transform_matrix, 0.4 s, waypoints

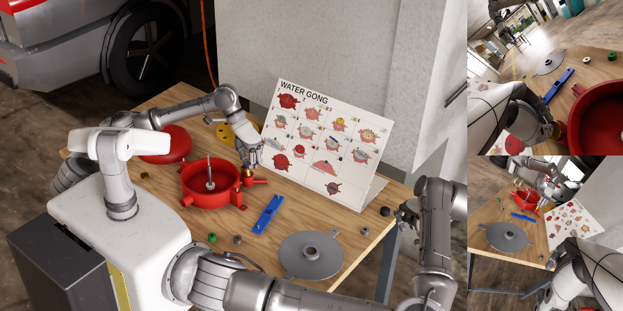R 613 -401 175, 0 1 -100, 39 92 1, 24, tips 15 23 122, 17 78 124, 7 47 80, -11 44 72. L 657 181 83, 2 0 -100, 7 100 0, 1, tips 17 -42 133, 25 -60 134, 7 -60 134, -11 -45 62. Base. Camera -431 -789 1273, 57 54 -62, 67 -74 -3
right matrix: -0.921 0.390 0.000 0.613 0.390 0.921 0.006 -0.401 0.002 0.005 -1.000 0.175; gripper: 0.024; thumb: 0.015 0.023 0.122; index: 0.017 0.078 0.124; middle: 0.007 0.047 0.080; ring: -0.011 0.044 0.072
left matrix: -0.997 0.075 0.018 0.657 0.075 0.997 0.003 0.181 -0.017 0.005 -1.000 0.083; gripper: 0.001; thumb: 0.017 -0.042 0.133; index: 0.025 -0.060 0.134; middle: 0.007 -0.060 0.134; ring: -0.011 -0.045 0.062
base: 0.000 0.000 0.000

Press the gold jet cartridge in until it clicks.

right matrix: -0.921 0.390 -0.001 0.614 0.390 0.921 0.006 -0.401 0.003 0.005 -1.000 0.174; thumb: 0.014 0.022 0.122
left matrix: -0.997 0.075 0.005 0.658 0.075 0.997 -0.010 0.183 -0.005 -0.010 -1.000 0.081; gripper: 0.041; thumb: 0.013 -0.021 0.134; index: 0.027 -0.081 0.135; middle: 0.007 -0.081 0.136; ring: -0.011 -0.044 0.069
